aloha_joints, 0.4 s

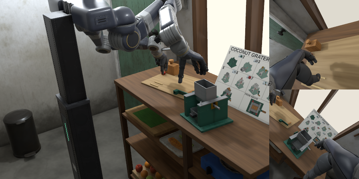R joints -12 106 92 134 -74 -103 -132, 304 -332 309, 0 0 -100, 98 21 0, 96, tips 15 -12 123, 21 106 124, 4 106 125, -13 107 122, -28 104 102. L joints 46 49 -91 88 12 -86 89, 528 241 98, 0 0 -100, -72 -69 0, 37, tips 15 -21 124, 24 -73 126, 6 -73 126, -10 -40 66, -22 -39 59. Torso joints 700. Base. Camera -471 -1397 870, 39 82 -42, 87 -47 -10
[0.802, 0.858, -1.582, 1.529, 0.213, -1.505, 1.545, 0.39, 0.015, -0.021, 0.124, 0.024, -0.073, 0.126, 0.006, -0.073, 0.126, -0.010, -0.040, 0.066, -0.022, -0.039, 0.059, -0.217, 1.853, 1.603, 2.336, -1.284, -1.798, -2.303, 1.00, 0.015, -0.012, 0.123, 0.021, 0.106, 0.124, 0.004, 0.106, 0.125, -0.013, 0.107, 0.122, -0.028, 0.104, 0.102, 0.700, 0.000, 0.000, 0.000]

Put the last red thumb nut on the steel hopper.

[0.632, 0.911, -1.366, 1.099, 0.255, -1.544, 1.766, 0.39, 0.015, -0.021, 0.124, 0.024, -0.073, 0.126, 0.006, -0.074, 0.126, -0.010, -0.040, 0.066, -0.021, -0.039, 0.059, -0.216, 1.853, 1.602, 2.336, -1.285, -1.798, -2.302, 1.00, 0.015, -0.012, 0.123, 0.021, 0.106, 0.124, 0.004, 0.106, 0.125, -0.013, 0.107, 0.122, -0.028, 0.104, 0.102, 0.700, 0.000, 0.000, 0.000]
